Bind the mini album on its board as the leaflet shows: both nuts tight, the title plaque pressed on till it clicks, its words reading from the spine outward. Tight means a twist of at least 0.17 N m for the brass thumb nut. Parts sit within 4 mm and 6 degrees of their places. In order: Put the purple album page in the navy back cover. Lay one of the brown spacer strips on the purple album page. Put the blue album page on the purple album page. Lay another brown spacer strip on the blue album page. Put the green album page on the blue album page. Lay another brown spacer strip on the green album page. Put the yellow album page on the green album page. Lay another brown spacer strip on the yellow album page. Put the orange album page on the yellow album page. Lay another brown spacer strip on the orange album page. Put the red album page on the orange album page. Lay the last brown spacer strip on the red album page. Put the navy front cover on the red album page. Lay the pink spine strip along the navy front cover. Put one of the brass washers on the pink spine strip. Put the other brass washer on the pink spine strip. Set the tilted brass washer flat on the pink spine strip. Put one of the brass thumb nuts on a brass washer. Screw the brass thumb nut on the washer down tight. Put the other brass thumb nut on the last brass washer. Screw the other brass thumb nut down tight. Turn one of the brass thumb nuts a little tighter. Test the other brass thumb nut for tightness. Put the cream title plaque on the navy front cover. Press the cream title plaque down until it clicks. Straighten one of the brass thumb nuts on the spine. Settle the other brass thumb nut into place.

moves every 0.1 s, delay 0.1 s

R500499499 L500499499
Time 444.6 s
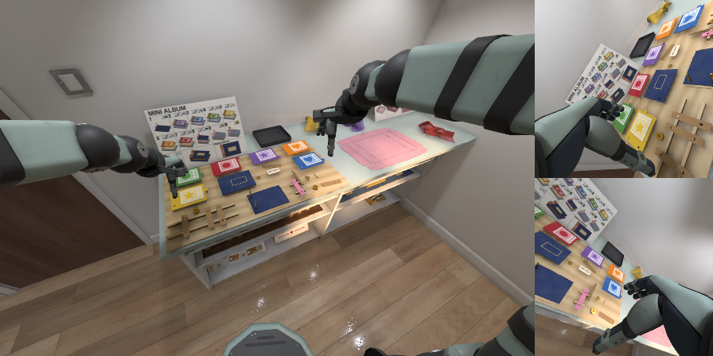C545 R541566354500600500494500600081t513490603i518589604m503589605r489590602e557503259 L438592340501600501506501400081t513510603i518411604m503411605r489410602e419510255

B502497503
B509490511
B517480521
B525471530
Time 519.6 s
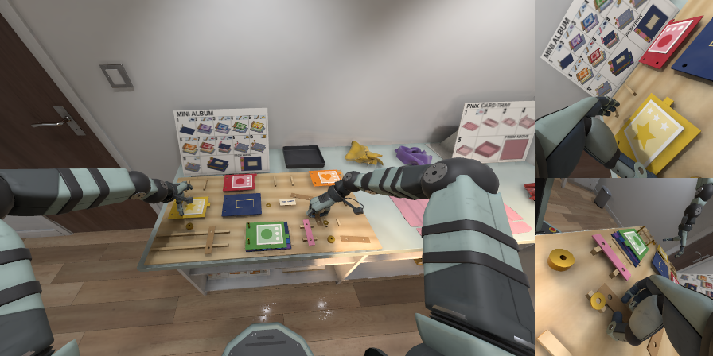C545 R550649347500600500401500488010t514522590i515553592m506537562r492533555e583553302 L424635355500600502507502400081t513522596i518399597m503398598r489398595e406540280

Rt500505499i500494498m500500497
Ri501494498m500500497r500500498
Rr500500498
Rm500500497r500500498
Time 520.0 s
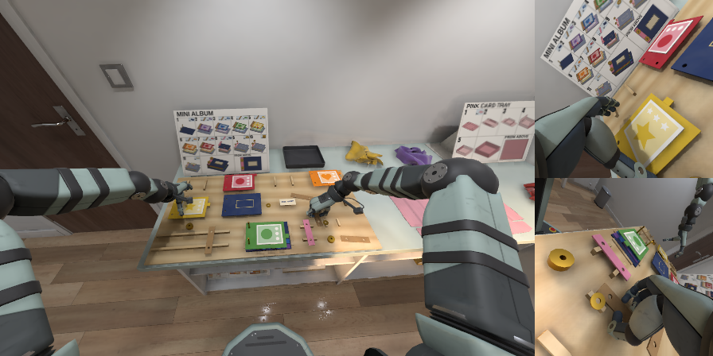C545 R550649348500600500401500488009t514523591i515553592m506537558r492533552e583553302 L424635355500600502507502400081t513522596i518399597m503398598r489398595e406540280

hold
R500497499i501494497m500500498r500500498
R500494499m500500498r500500498
R500486499
R500476498
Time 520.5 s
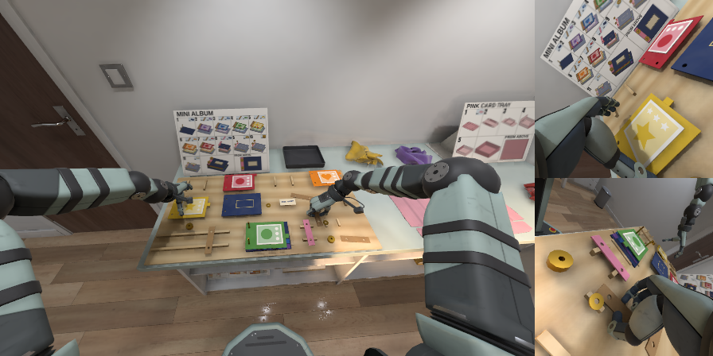C545 R549648347500600500401500488009t514523591i515553592m506537555r492534549e583553301 L424635355500600502507502400081t513522596i518399597m503398598r489398595e406540280

R496470497m500501499r500501499
R489468495
R477475491499500499500
R463487486498501499500
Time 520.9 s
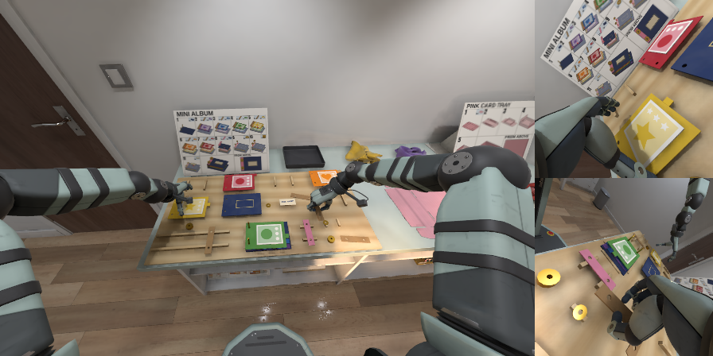C545 R548638347500600500401500488010t514523591i515553592m506537553r492534548e583544298 L424635355500600502507502400081t513522596i518399597m503398598r489398595e406540280

R454495483498501500500t501505497r500501499
R452499482498501500500
R452500481498501500500
R452500481498501500500
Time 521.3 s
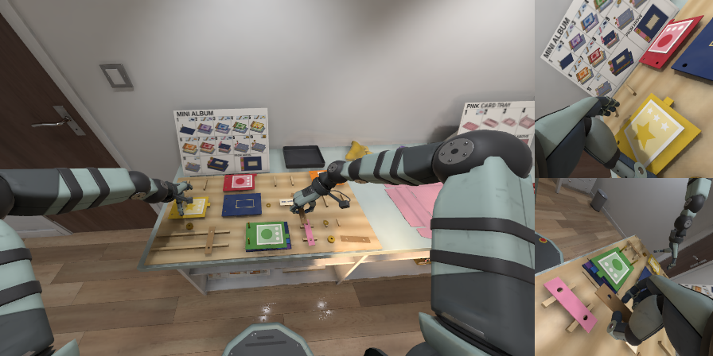C545 R529633340501600497401500489010t515523591i515553592m506538553r492535547e575538298 L424635355500600502507502400081t513522596i518399597m503398598r489398595e406540280

R452500482
R453501482499501500500e478502506
R454500482498501500500
R456500483498501501500
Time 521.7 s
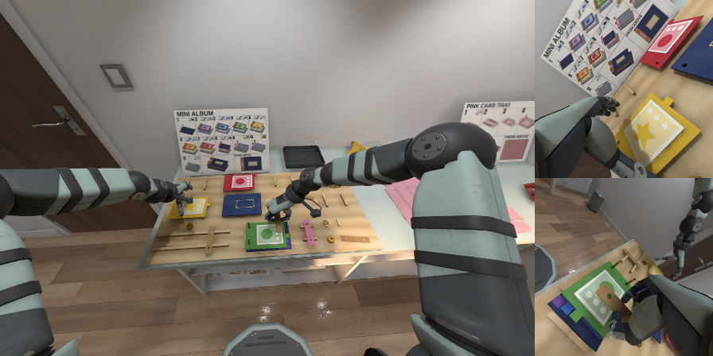C545 R510633333501600495400501490010t515523591i515553592m506538553r492535547e565537300 L424635355500600502507502400081t513522596i518399597m503398598r489398595e406540280

R462500484499501501500
R470500487499501500500
R479500491
R487500494 L501499499
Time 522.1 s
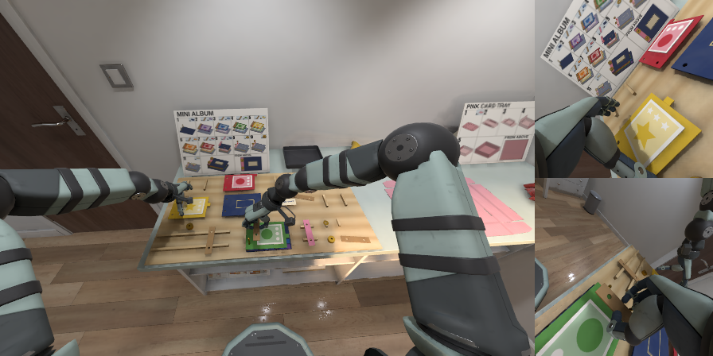C545 R492634326501600492400500492010t515523591i515553592m506538553r492535547e555537301 L424636355500600502507502400081t513522596i518399597m503398598r489398595e406540280

R492499496
R496499498
R498499498
R499499498
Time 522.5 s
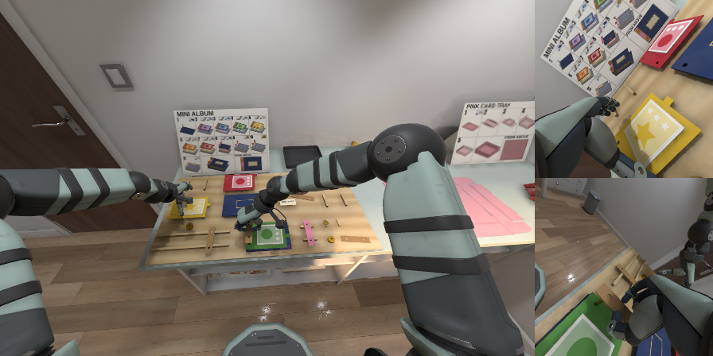C545 R486634324501600492400501492010t515523591i515553592m506538553r492535547e552538301 L424636355500600502507502400081t513522596i518399597m503398598r489398595e406540280

R499499498
hold
Rt499505498r500501500
hold
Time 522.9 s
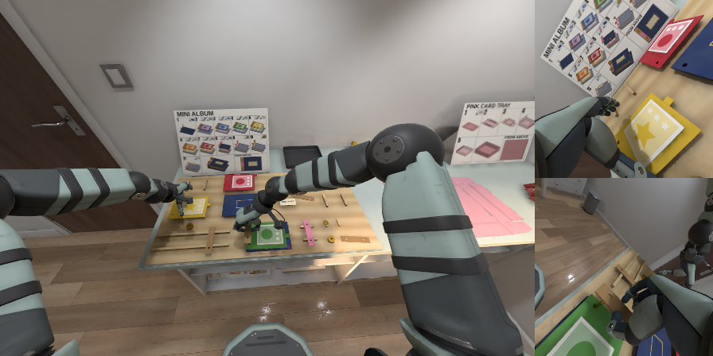C545 R485634323501600492400500492010t515523591i515553592m506538553r492535547e551538301 L424636355500600502507502400081t513522596i518399597m503398598r489398595e406540280

hold
hold
hold
hold
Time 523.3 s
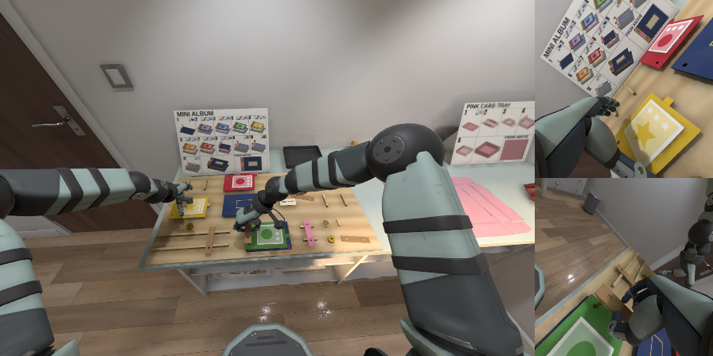C545 R485634323501600492400500492010t515523591i515553592m506538553r492536547e551538301 L424636355500600502507502400081t513522596i518399597m503398598r489398595e406540280

R502500499
hold
hold
R501499499
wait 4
R501500499500501499500 L501504499
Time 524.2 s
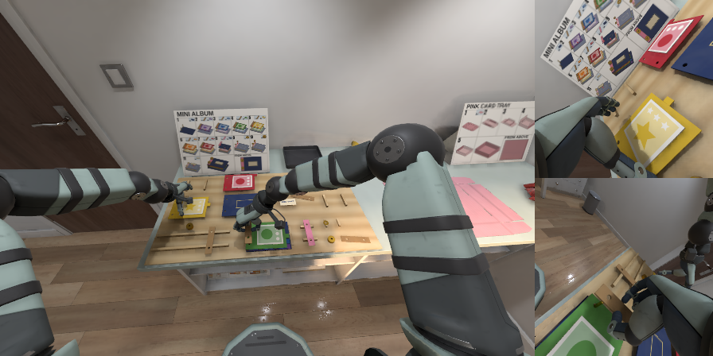C545 R485634323501600492400500492010t515523591i515553592m506538553r492536547e551538301 L424636355500600502507502400081t513522596i518399597m503398598r489398595e406540280

R501501500500501497500 L501510500
R500501500500500496500 L501516501
R500501500500500497500 L501520500
R501502500 L501518500
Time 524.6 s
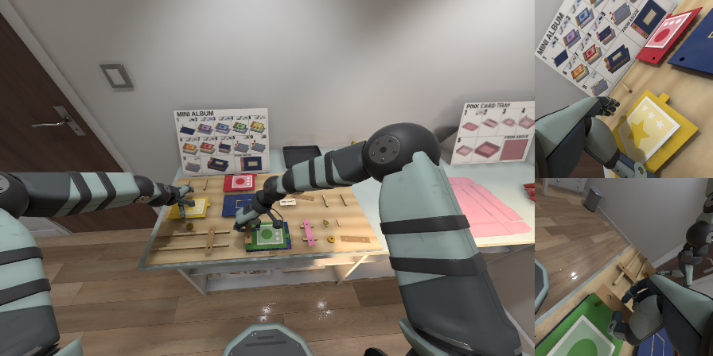C545 R485634324505600492400505493010t515523591i515553592m506538553r492536547e550537301 L424641356500600502508502400081t513522596i518399597m503398598r489398595e407543282

R501503499 L502512499
R501505498 L502506499
R501507498
R501512499
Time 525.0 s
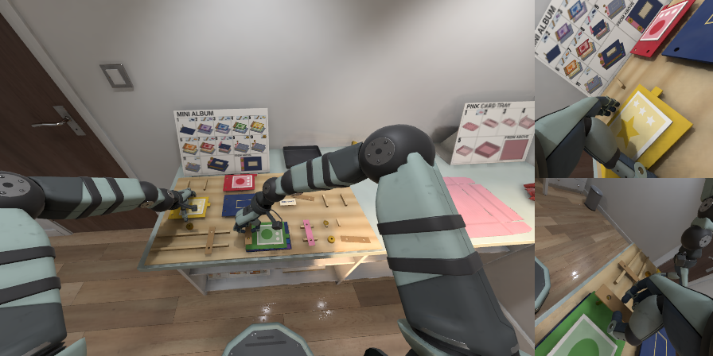C545 R485636324506599492400505493010t515523591i515553592m506538553r492536547e549538301 L424646356500600502508502400081t513523596i518399597m503398598r489398595e407546285

R501516500
R501516500500500500500
R501513499
R501507498
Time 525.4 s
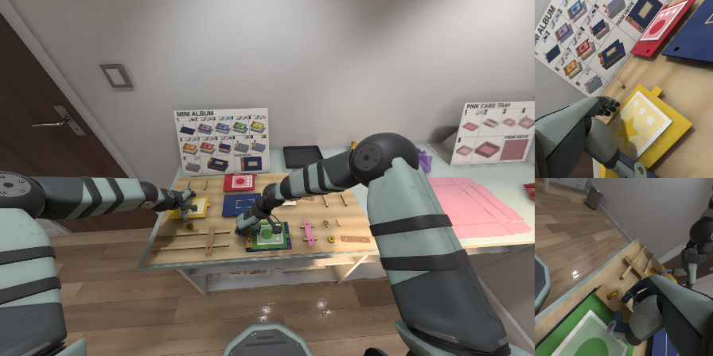C545 R485642324506599492400505493010t515523591i515553592m506538553r492536547e547543303 L424646356500600502508502400081t513523596i518399597m503398598r489398595e407546285

hold
hold
hold
Rt500504498i501496499 Lt500499501i500502501m500502501r500501501
R501498500t500501499i500499499 Lt500495503i500505503m500505503r500505503
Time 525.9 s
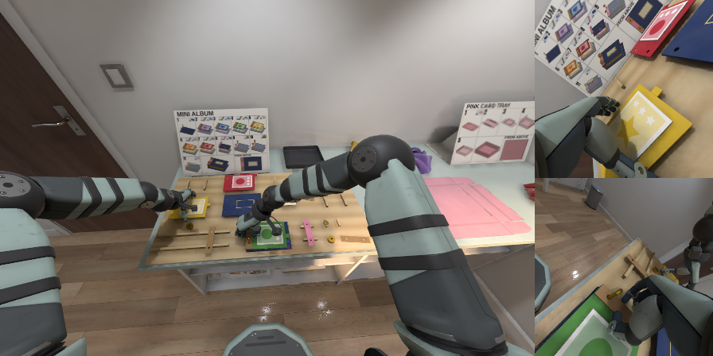C545 R485644324506599492400505493010t515523591i515553592m506538553r492536547e547544304 L424646356500600502508502400081t513522596i518399597m503398598r489398595e407546285

Rt500499500i500501500
R501497499 Lt500496503i500504503m500504503r500505503
R501494499t500498500i500501500 Li500504503m500504503r500504503
R501489499t499497500i499504500m500499503r500499503 Li500504503m500504503r500504503
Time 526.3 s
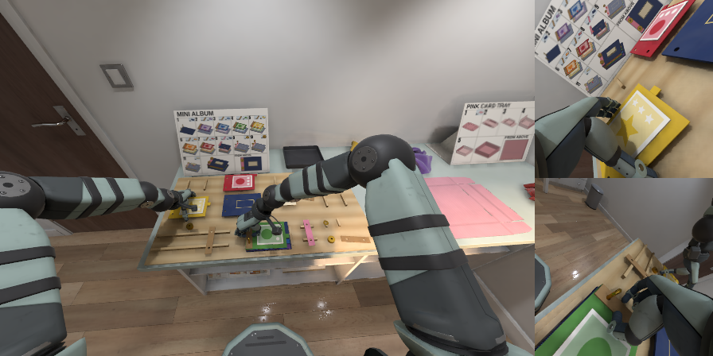C545 R485644324506599492400505493011t515522591i515553592m506538553r492536547e547544304 L424646356500600502508502400081t512519599i518403600m503403601r489403598e407546285

R501482499t499494501i499508500m500500505r500498505 Lm500505503r500504503
R501476499t499496500i499507500m500500505r500498506 Lt500503498i500501500m500505502r500505502
R501479499t500498499m500500505 Lm500506502r500506502
R501486499m500499504r500499503 Lm500505501r500506501
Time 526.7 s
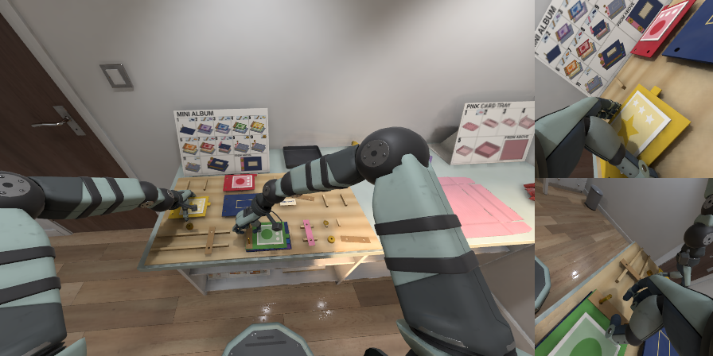C545 R485637324506599492400505493019t514517592i514560592m506537557r492534552e548538301 L424646356500600502508502400081t513519599i518405602m503408604r489407601e407546285

R501493499m500499504r500500502 Lm500505500r500499500
Rr500500502 Lm500505500r500498500
Lt500498501i500501501m500501501r500502501
Lt500494503i500503502m500501501r500501500
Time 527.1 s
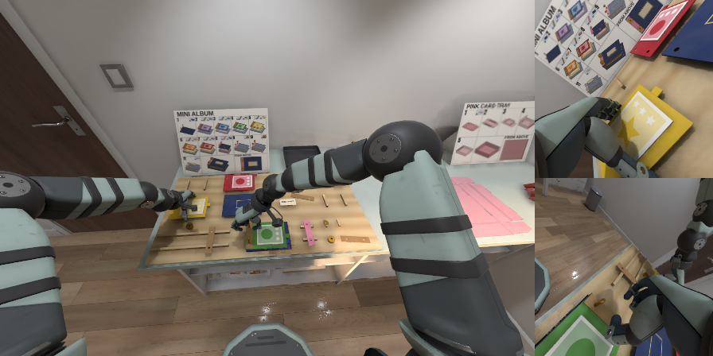C545 R485633324506599492400505493019t514517590i514561592m506536562r492534555e549536300 L424646356500600502508502400081t513521597i518405601m503412605r489409602e407546285

Lt500491504i500505502m500502501r500502501
Lt499493503m500503501r500502500
Lt499493502i500505501m500506500r500502501
Lt498495502r500503501
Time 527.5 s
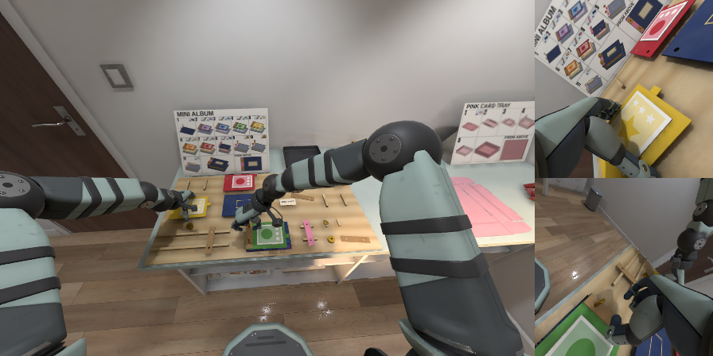C545 R485633324506599492400505493019t514517590i514562592m506536562r492534555e549536300 L424646356500600502508502400081t514518600i518407602m503411605r489409602e407546285

Lt498495501i500505502m500507500r500502501
Lr500503501
hold
hold
hold
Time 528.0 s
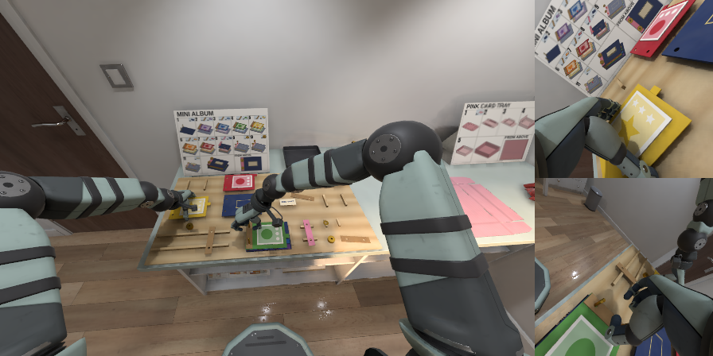C545 R485633324506599492400505493019t514517590i514562592m506536562r492534555e549536300 L424646356500600502508502400081t513518599i518407602m503412605r489410602e407546285

Rt500497504i500506503m499501504r500500501
Rt500484511i500522506m498510521r499501513
Rt500469510i502538502m498539534r498521536
Rt499458498i504538496m498566526r496552539 Lt497496501r501503501
Rt497466490i504526493m499565508r498575518
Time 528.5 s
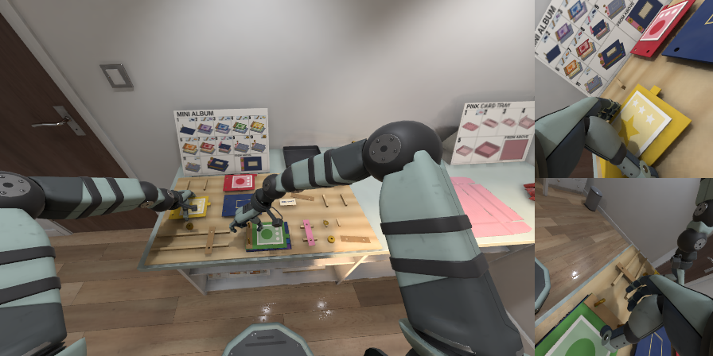C545 R485633324506599492400505493063t514497602i514590597m503555592r490540580e549536300 L424646356500600502508502400081t513518599i518407602m503412605r489410602e407546285

Rt498480489i503514494
Rt500493493m501517493r501532490
Rt501497496r501510494
R502499499t501501500i500498502m500498502r501499502 L501498499
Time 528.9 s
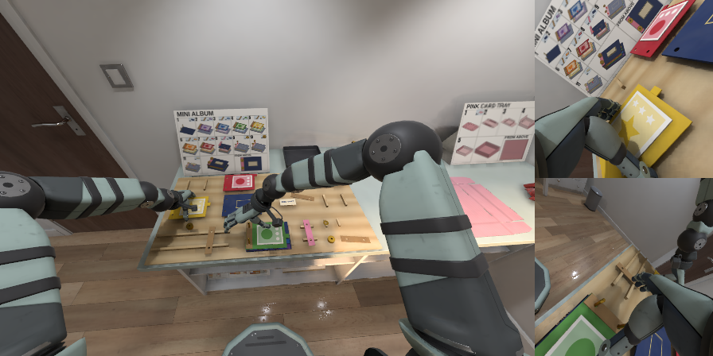C545 R485633324506599492400505493081t512470591i518610590m503610592r489609589e549536300 L424646356500600502508502400081t512518599i518408602m503412605r490410602e407546285

R506499503500502500500t500504503i500494504m500495504r500496504 L501494499
R511500508500506500500i500494505r500495504 L501488499
R520500517501511500500t500504503i500494504m500495504r500495503 L501478498
R529500524501515500500r500497502 L505470497t499496501m501506501r500503501
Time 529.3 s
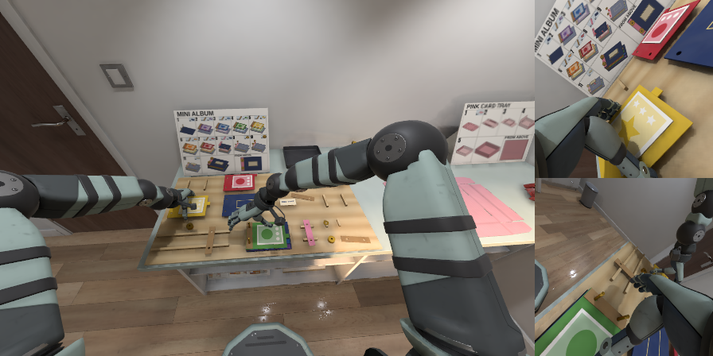C545 R489633327506599491400506499081t513473592i518605594m503606595r490606592e551536300 L424643355500600502508502400081t512518599i518408603m503412605r490410602e407545284

R536500530502519500500t500502502i500498501 L517471493
R540500534502521500500t500502502 L530479488
R541500535502522500500t500500501m500499500 L541489485
R541500535502522500500t500502501i500497502m500498501e524507500 L549497482e523493510
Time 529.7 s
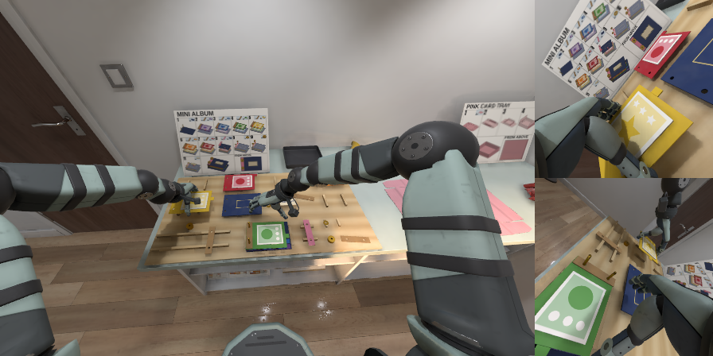C545 R504633341503600492404505529081t513476595i518602596m503603597r490603594e560536301 L433633352500600502507502400081t513518599i518408603m504412605r490410602e409537281

R540500535502522500500t499500500i500501500m500499500e522508500 L552500480
R540501535502522499500t500501500i500501500 L551500480
R541501535502522499500m500501500 L551500480
R540500535502521500500 L551500479t500496502
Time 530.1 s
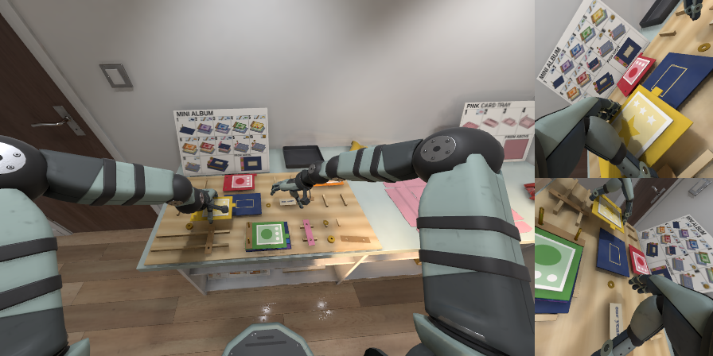C545 R522634357501600494420505559081t513476596i518602596m503602597r490603594e569538300 L456632344500600502507502400081t513518599i518408603m504412605r490410602e421533285

R539500534502521500500 L551500480501500499500
R539500534502522500500 L551500480
R539500534502522499500 L550500480
R540500535502522499500 L549500480
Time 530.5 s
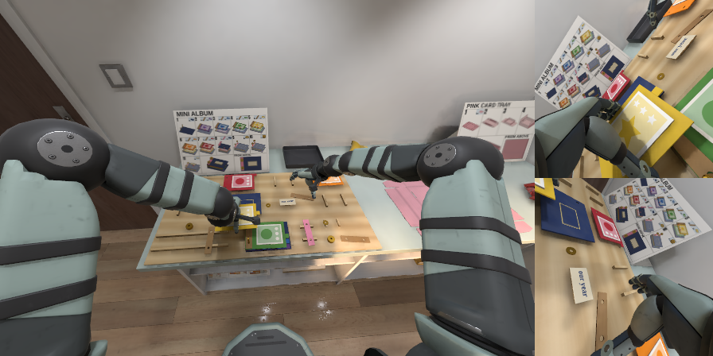C545 R537634371500600496440503580081t513477596i518603596m503603598r490603594e574543301 L475633336501600503507502400081t514519599i518408603m504413605r490411603e440530289

R539500535502522500500 L543500483
R537500534502521500500 L535500486e531506500
R533500530502519499500 L524500489t498495502m500505501e521505500
R527499524502516499500 L515499493e514504500
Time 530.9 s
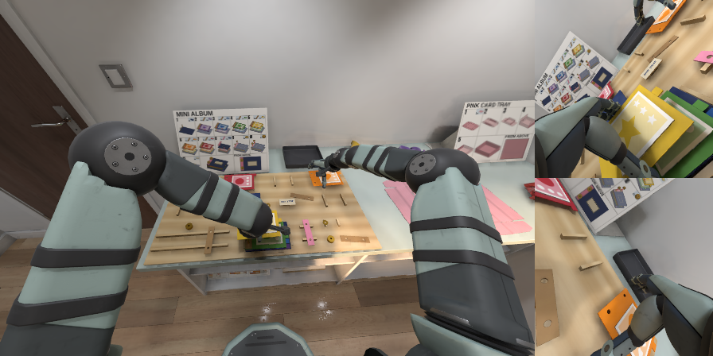C545 R556634389499600499473501596081t513477596i518603596m503603598r490603594e574550304 L496633328501600502507502400081t514519599i518408603m504413605r490411603e458531289

R519499517502511499500 L509499495501500499500
R512499511501508499500 L506500496
R508499506501505500500 L503499497
R505499504501503500500 L501499498
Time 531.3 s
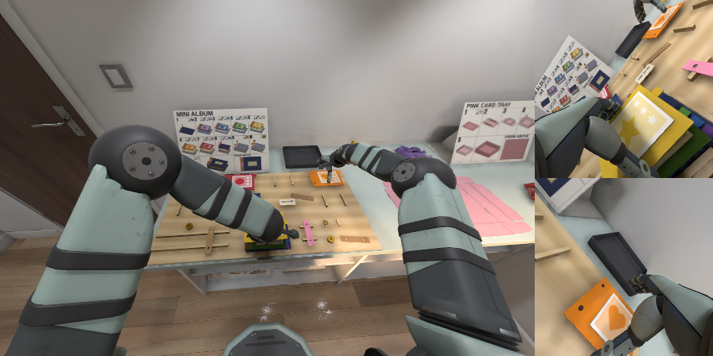C545 R564635397500600501489499599081t513477596i518603596m503603598r490603594e572557306 L500633326502600503507503400081t514519599i518408603m504413605r490411603e463532289

R503499502 L501499498
R500499500500501500500
R500498499 L500499499
R500498499
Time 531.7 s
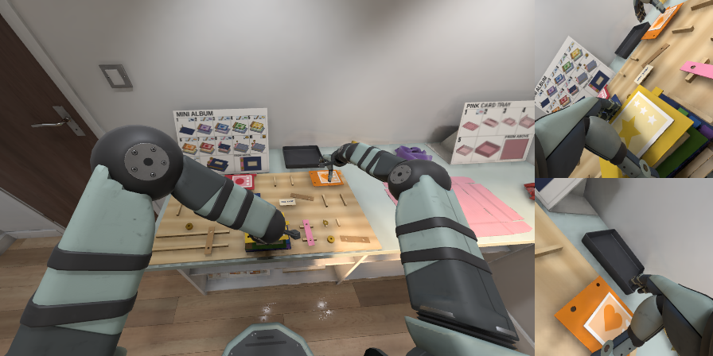C545 R566635398499600501492499600081t513477596i518603596m503603598r490603594e571558307 L501633326502600503507503400081t514519599i518408603m504413605r490411603e463532289

hold
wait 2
R499499499
hold
L498500499
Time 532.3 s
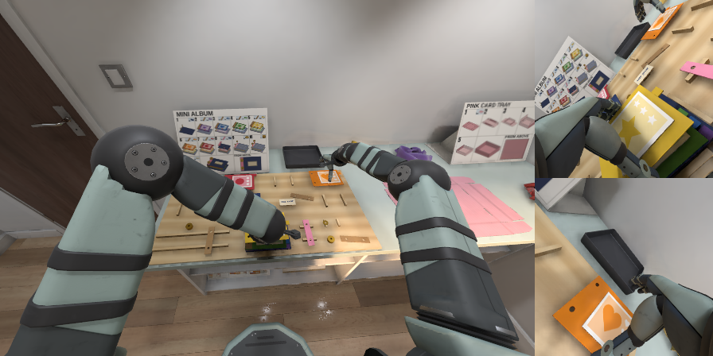C545 R566635398499600501492499600081t513477596i518603596m503603598r490603594e571559307 L501633326502600503507503400081t514519599i518408603m504413605r490411603e464532289

hold
hold
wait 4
L499500498499501500500
L498501497498502499500
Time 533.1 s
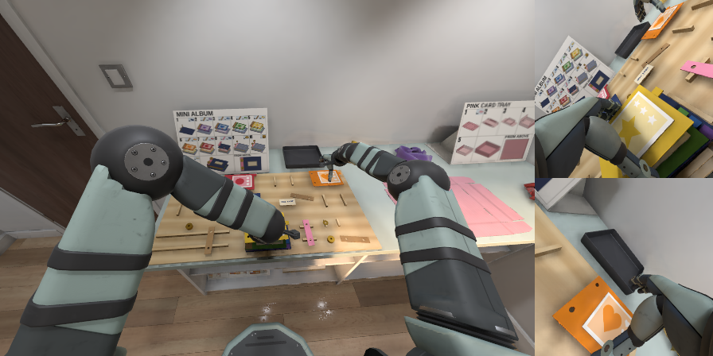C545 R566635398499600501492499600081t513477596i518603596m503603598r490603594e571559307 L500633326502600503507503400081t514519599i518408603m504413605r490411603e463532289

R499499498 L498502497498502498500
L499502498499502498500
L499502498
L499503499
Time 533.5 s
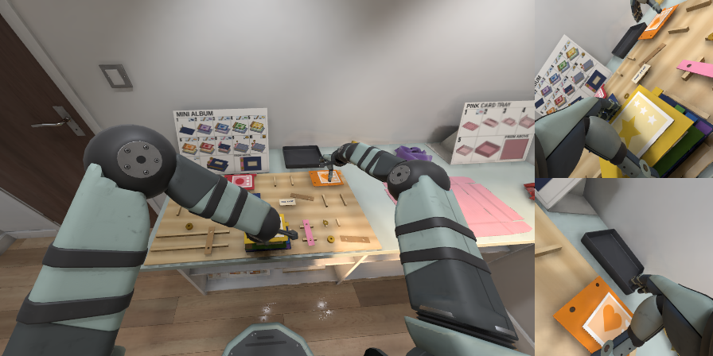C545 R566635398499600501492499600081t513477596i518603596m503603598r490603594e572559307 L500634326504600500504500400081t514519599i518408603m504413605r490411603e461532290

L499505499
L499507499
L499511499
L499514499
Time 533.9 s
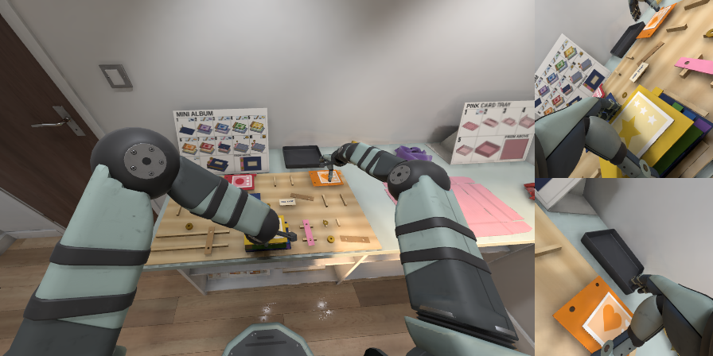C545 R566635398499600501492499600081t513477596i518603596m503603598r490603594e571559307 L500637326504600500504500400081t514519599i518408603m504413605r490411603e461534291

L500514499500500500500
L500512499
L499506499
hold
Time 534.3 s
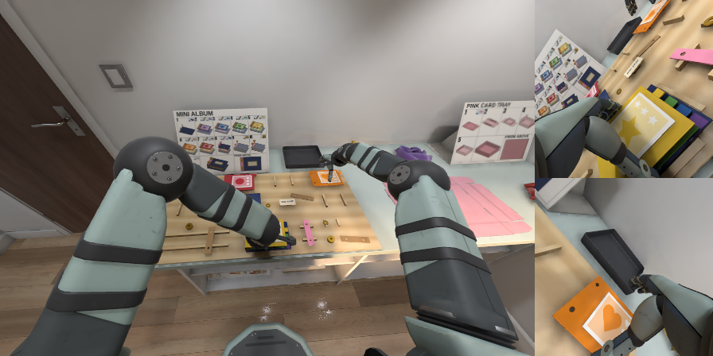C545 R566635398499600501492499600081t513477596i518603596m503603598r490603594e571559307 L500643326504600500504500400081t514519599i518408603m504413605r490411603e463538293

hold
L499500498
Lt497495501i501504501
hold
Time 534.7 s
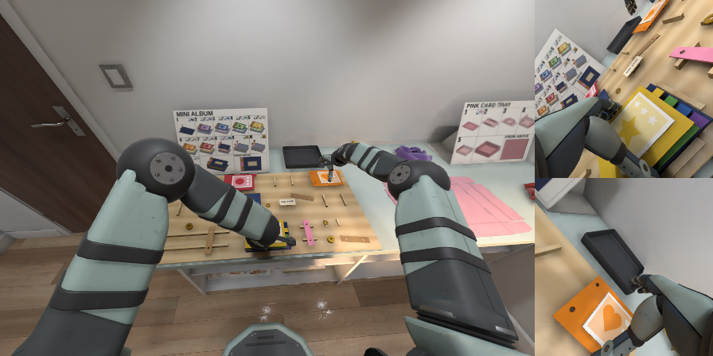C545 R566635398499600501492499600081t513477596i518603596m503603598r490603594e571559307 L500643325504600500504500400081t514519599i518408603m504412605r490411603e464539293

hold
Lt499498501i500502501m500503501r500501500
L499498499t501500500i499500500m500501500r500501500
Lt500501500i499499500m500499500r500499500
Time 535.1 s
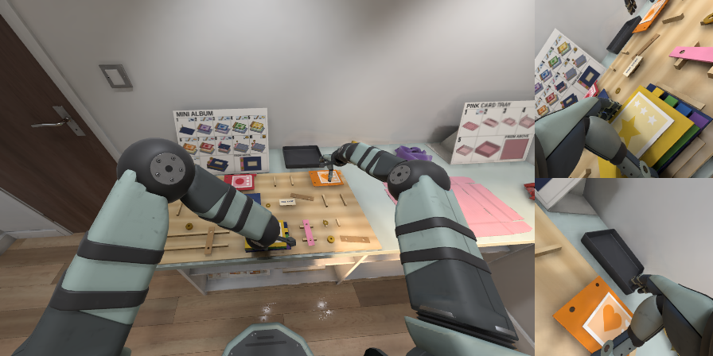C545 R566635398499600501492499600081t513477596i518603596m503603598r490603594e571559307 L500643325504600500504500400081t513519599i519408602m504412605r490410602e464539293

L499497499r500499500
L499493499t499501499i500499499m500499500r500498499
L500488499i500499499m500499500
L500479498t500504496i500495496m500494497r500495497
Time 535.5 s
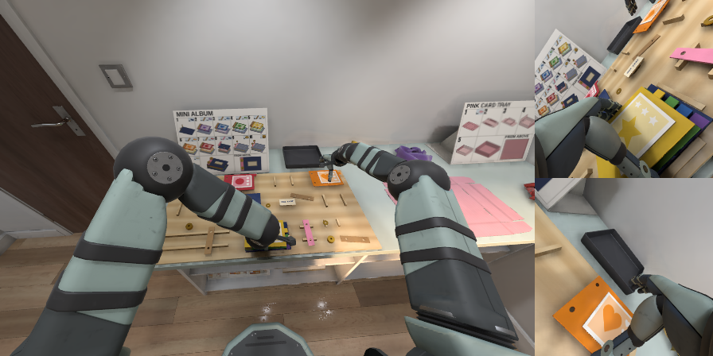C545 R566635398499600501492499600081t513477596i518603596m503603598r490603594e571559307 L500642325504600500504500400081t513521598i518407602m504411605r490409602e463538292

L499473498t499505496i500492495m500489493r500492495
L499477499t500503498m500489493r500492495
L499485499t500499500r500493495
L500492499t500498501
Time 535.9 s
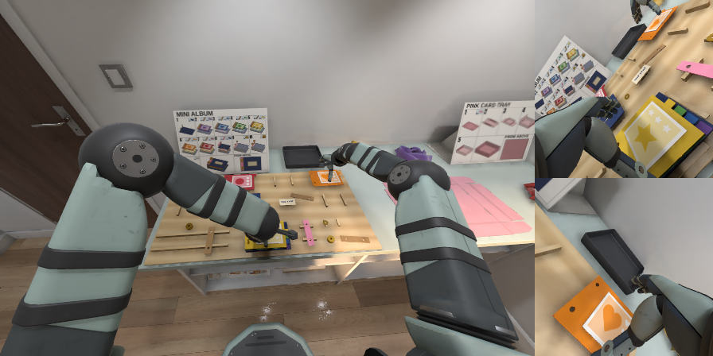C545 R566635398499600501492499600081t513477596i518603596m503603598r490603594e571559307 L500633325504600500504500400081t513525595i518401598m504403601r490403598e460531289

hold
hold
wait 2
Lt500499501i499501501m500506502r500501501
Lt502496504i497505504m499526502r500520505
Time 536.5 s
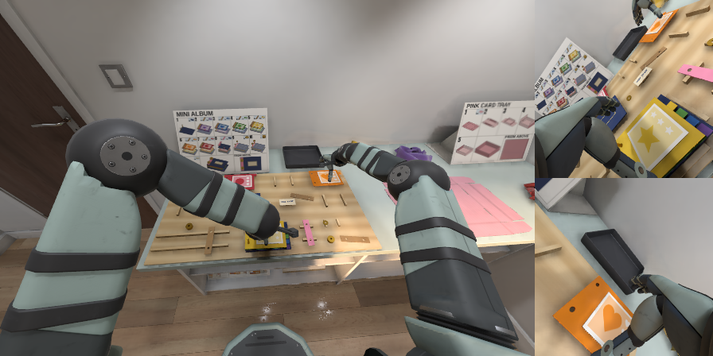C545 R566635398499600501492499600081t513477596i518603596m503603598r490603594e571559307 L500631325503600500504500400081t513523596i518399597m504398598r490398595e460530288

Lt500491506i496509506m500556485r500553495
Lt500489506i496511506m502556468r501564472
Lt501491504m503537467r502547458
Lt500495502m502513479r501518467
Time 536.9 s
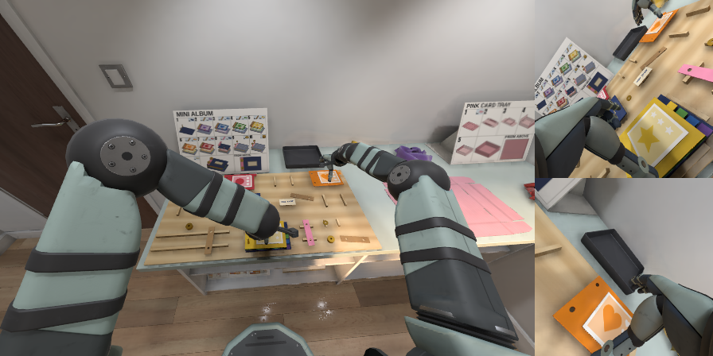C545 R566635398499600501492499600081t513477596i518603596m503603598r490603594e571559307 L500631325503600500504500400075t513516601i514406602m503450587r490447591e460530288

Lm500503492r501504483
Lm500501495r501500494
L498499499500501500500t499494501i500502500
L495500499500504500500t500491500i500505502
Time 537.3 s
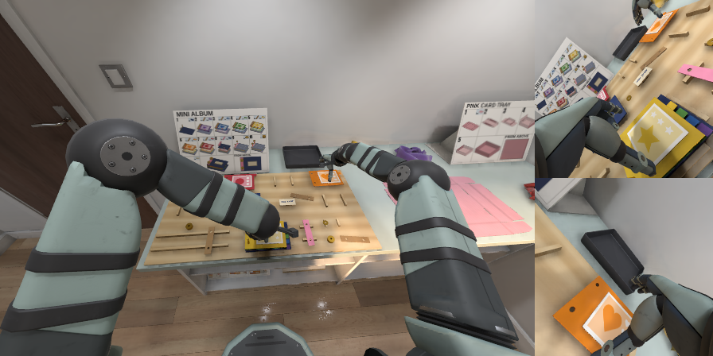C545 R566635398499600501492499600081t513477596i518603596m503603598r490603594e571559307 L500631325503600500504500400061t513511603i513411604m505463565r491466557e460530288

L490500499500508500500t500488496i500508501
L481501499500516500500t500488490i500510496
L473502499500524500500t500489487i500511491e444503504
L466503498499530500500t500490490i500509487e427508500
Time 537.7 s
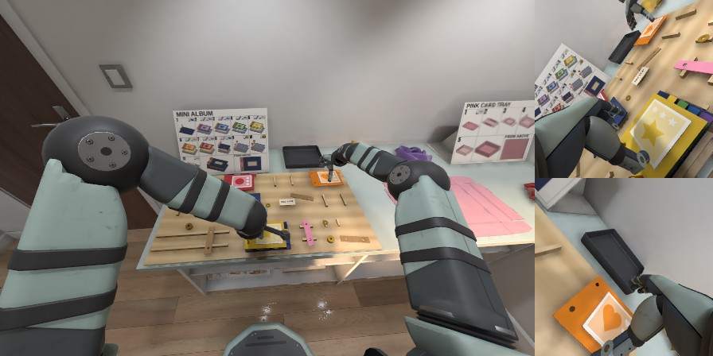C545 R566635398499600501492499600081t513477596i518603596m503603598r490603594e571559307 L497631325503600500494500400047t513500602i513418605m505463563r492466556e451529289

L462503498499533500500t500490495i500509490e422514492
L461502498500535500500t500496498i501509494e425518485
L461502497501536500500t500496499i500504498e436519481
L462501498501536500500t500497500i500503500e450517480
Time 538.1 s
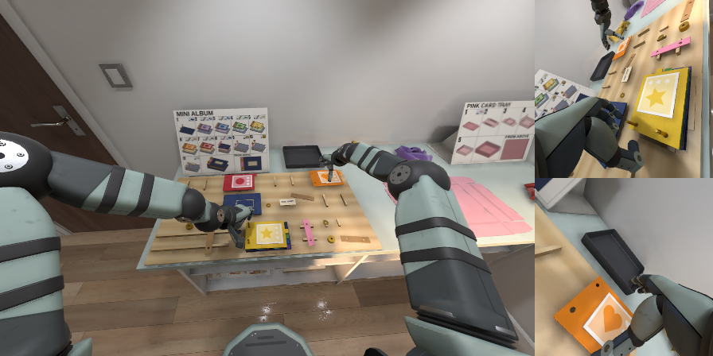C545 R566635398499600501492499600081t513477596i518603596m503603598r490603594e572559307 L483632325502600498451500413027t513487591i513431592m505463563r492466556e420533285

L463501498501535500500t500501500i500501500
L463502499501534500500t500499499i500503499m500500498r500500499
L465502499501532501500t501500500i500502500m500500499r500501500
L471501499500527501500t500501500
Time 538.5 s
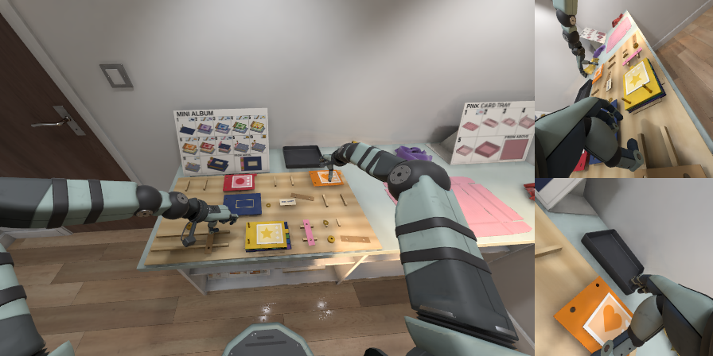C545 R566634398499600501492499600081t513477596i518603596m503603598r490603594e572559307 L464633325502600500411501455023t513485591i513436591m505463563r492466556e403539277

L479500498500520500500t500498500i500504500m500500499r500500499
L486500498500513500500t500499500i500501500m500500501r500499500
L491500499500509501500t500498500i500502500m500501500
L495500499500506501500i500499500m500500501r500500501
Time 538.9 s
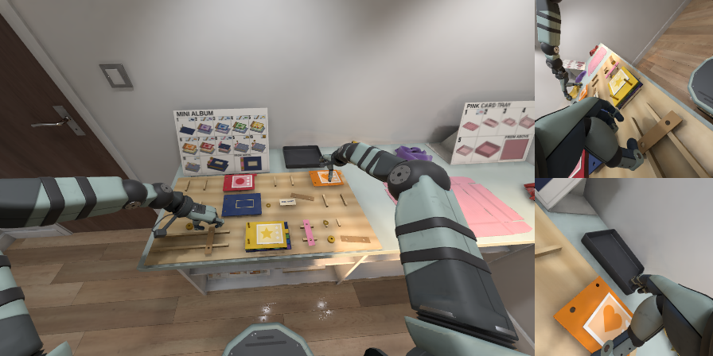C545 R566635398499600501492499600081t513477596i518603596m503603598r490603594e572559307 L454633325501600500401501486020t514484590i514439591m505463561r492466555e401540276

L496500499500503500500i500499500
L498500499500502500500
L499500499
L499499499500501500500
